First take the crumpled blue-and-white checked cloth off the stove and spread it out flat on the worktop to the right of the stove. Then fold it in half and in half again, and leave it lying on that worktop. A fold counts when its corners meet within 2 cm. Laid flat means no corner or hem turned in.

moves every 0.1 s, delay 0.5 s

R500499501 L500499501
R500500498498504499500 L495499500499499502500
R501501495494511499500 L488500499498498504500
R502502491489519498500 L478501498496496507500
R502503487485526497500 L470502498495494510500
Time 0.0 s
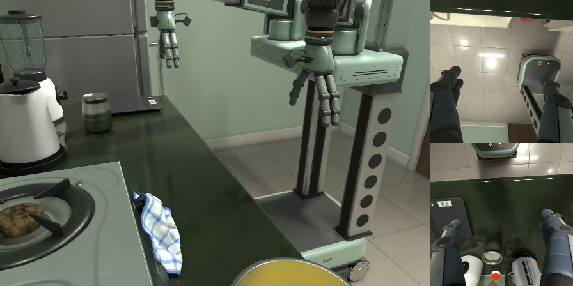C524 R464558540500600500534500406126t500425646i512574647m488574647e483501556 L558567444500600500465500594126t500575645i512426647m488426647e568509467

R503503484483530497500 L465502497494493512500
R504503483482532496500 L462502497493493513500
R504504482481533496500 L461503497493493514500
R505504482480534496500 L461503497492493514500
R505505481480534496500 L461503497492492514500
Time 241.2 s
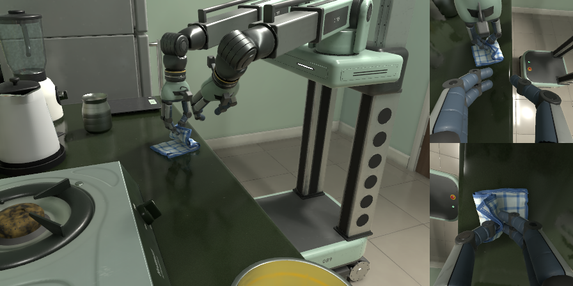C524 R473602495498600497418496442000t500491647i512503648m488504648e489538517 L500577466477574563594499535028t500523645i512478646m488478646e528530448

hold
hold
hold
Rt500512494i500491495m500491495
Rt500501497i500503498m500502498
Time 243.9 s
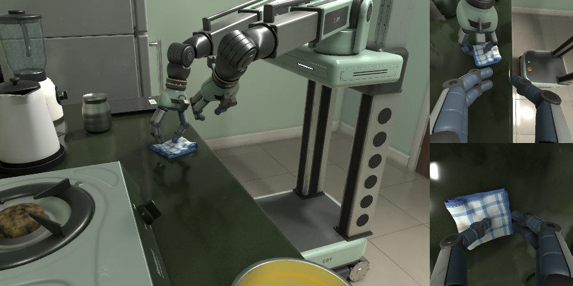C524 R468607491480596481420473447033t500474645i512524647m488524647e495544523 L500577466477574563594499535028t500523645i512478646m488478646e528530448

R500492506 L497500500
R499484511 L495501499
R498475518 L491502499
R497470523 L488503500
R497470527499501498500 L485505502497498499500
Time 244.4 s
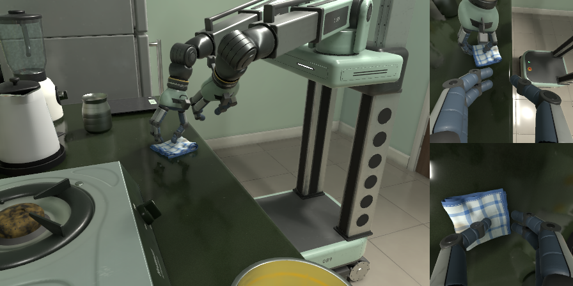C524 R468606491478595479421471446033t500474645i512524647m488524647e495544524 L500577466477574563594499535028t500523645i512478646m488478646e528530448

R496474530498503496500 L481508505494495498500
R495479532495506492500 L472513510489490497500
R495483534493508489500 L464519515484486495500
R494485537492509487500 L457523518481483494500
R493485539492510486500 L455524520479482493500
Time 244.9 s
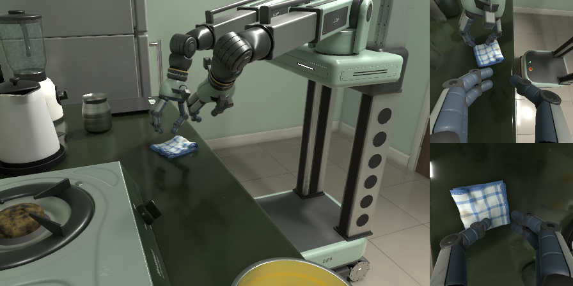C524 R467598497479595479421471447033t500474645i512524647m488524647e495537530 L496578465477574563594499535028t500523645i512478646m488478646e525531447

R493486537492510486500 L459523518479482493500
R494488533492509487500 L464521516480483494500
R496490530492506489500 L470523514483487494500
R497491528492503491500 L475526514486492493500
R497492527492500492500 L479530513488496492500
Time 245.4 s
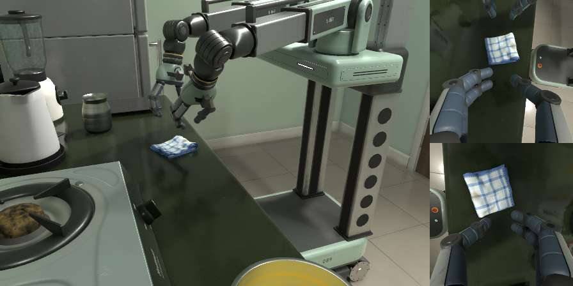C524 R465591510489596473412478457033t500474645i512524647m488524647e489531545 L483586470474586543586502550028t500523645i512478646m488478646e516531462

R498492525493499493500 L484532512488498491500
R498493521493499494500 L488530510489499492500
R499494517494499495500 L491525508491500493500
L494516505494500495500
R500498506 L497508503
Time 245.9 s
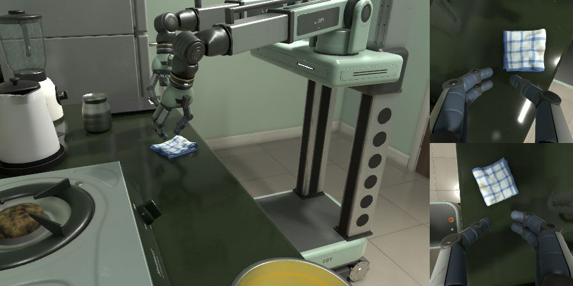C524 R464587522501593463407487466033t500474645i512524647m488524647e483529561 L471596475477596518577507563028t500523645i512478646m488478646e505535480

R500499502499500499500
R500499501
hold
hold
L500502500
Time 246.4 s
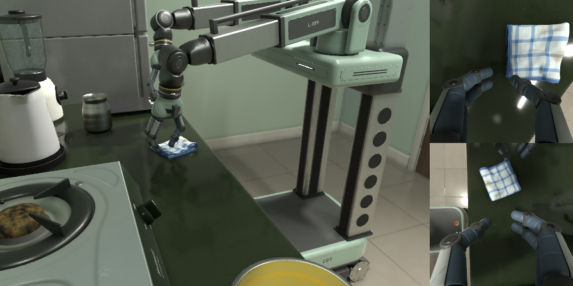C524 R464585528507590456407491466033t500474645i512524647m488524647e480529569 L467606478486599507578507563028t500523645i512478646m488478646e497541487

L500505500
L500507499
L500507499
L499506498500500501500
L498505498
L498504497
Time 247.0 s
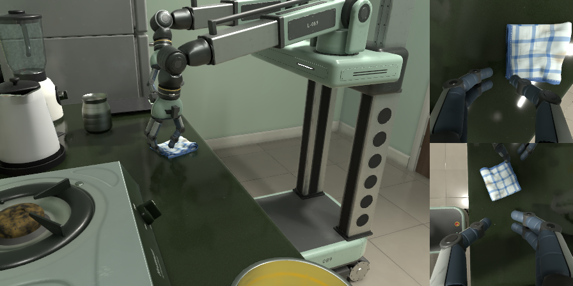C524 R464585528507589456406491466033t500474645i512524647m488524647e480529569 L467606478486599506578507563028t500523645i512478646m488478646e497542487

L498504497
hold
L499501499
hold
hold
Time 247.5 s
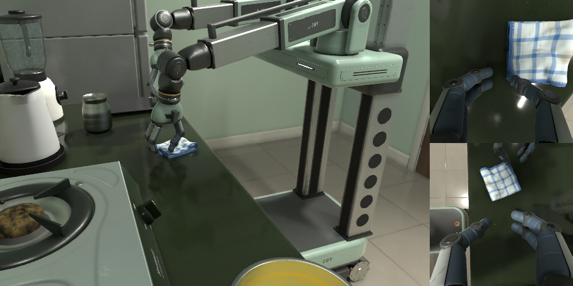C524 R464585528507589456406491466033t500474645i512524647m488524647e480529569 L467609477485599506578507563028t500523645i512478646m488478646e497545487

hold
L499501499
L499502499
L499502499
hold
L500498500
L500496500
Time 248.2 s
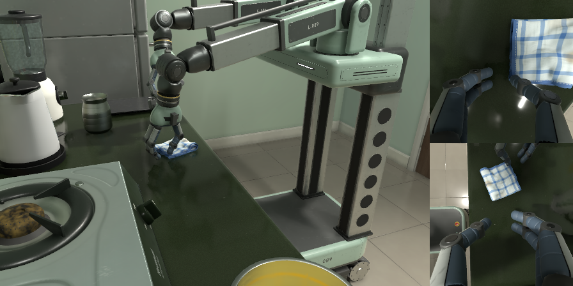C524 R464585528507589456406491466033t500474645i512524647m488524647e480529569 L466610477485599506578507563028t500523645i512478646m488478646e496546486

L500493500
L500490500
L500483500
L501476499
L506469496501501500500
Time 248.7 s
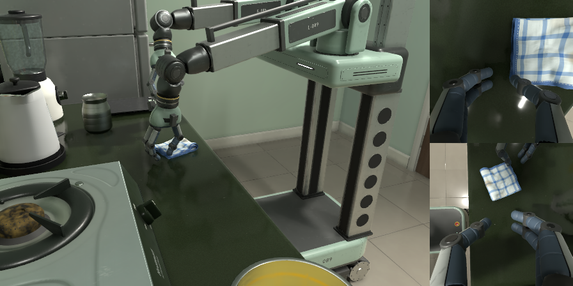C524 R464585528507589456406491466033t500474645i512524647m488524647e480529569 L466611476485599506578507563028t500523645i512478646m488478646e496546486

L512466491503503501500
L520467486506506503500
L527470481509509504500
L532473478511511505500
L533474477512512505500
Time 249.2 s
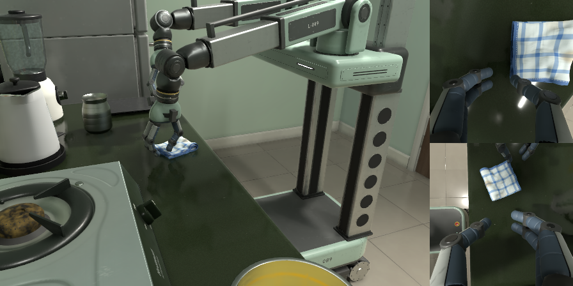C524 R464585528507589456406491466033t500474645i512524647m488524647e480529569 L466606476485599506578507563028t500523645i512478646m488478646e496540485

L531477478511512505500
L526480481509510504500
L518487487506507503500
hold
L504497498
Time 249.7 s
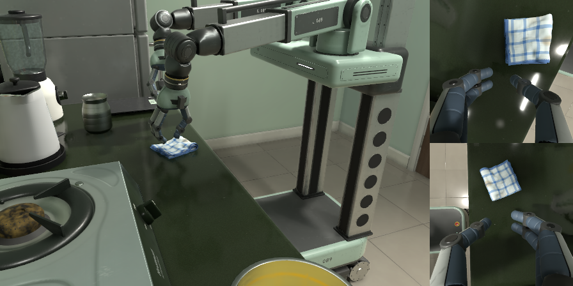C524 R464585528507589456406491466033t500474645i512524647m488524647e480529569 L475594470482597517583505555028t500523645i512478646m488478646e506532473

hold
hold
hold
hold
hold
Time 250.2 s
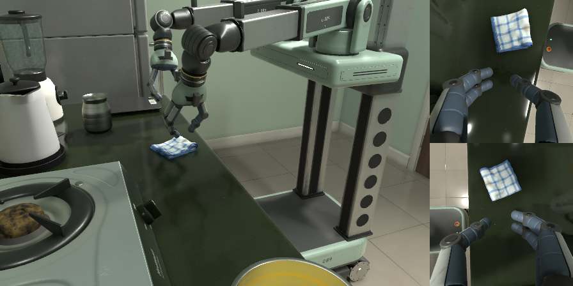C524 R464585528507589456406491466033t500474645i512524647m488524647e480529569 L483588464481594529588504546028t500523645i512478646m488478646e513529464

hold
hold
hold
hold
hold
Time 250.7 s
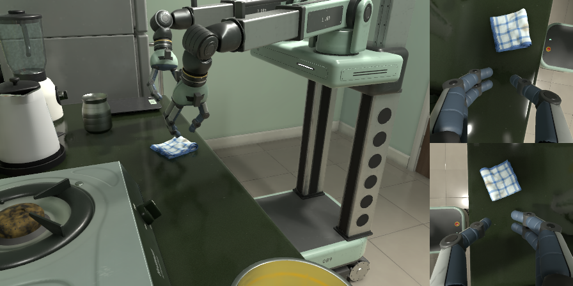C524 R464585528507589456406491466033t500474645i512524647m488524647e480529569 L483588464481594529589504546028t500523645i512478646m488478646e513529464

hold
hold
hold
hold
hold
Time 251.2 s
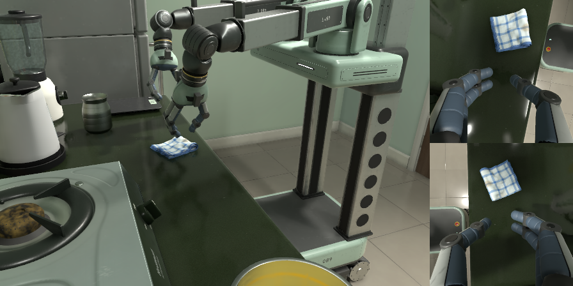C524 R464585528507589456406491466033t500474645i512524647m488524647e480529569 L483588464481594529589504546028t500523645i512478646m488478646e513529464

done
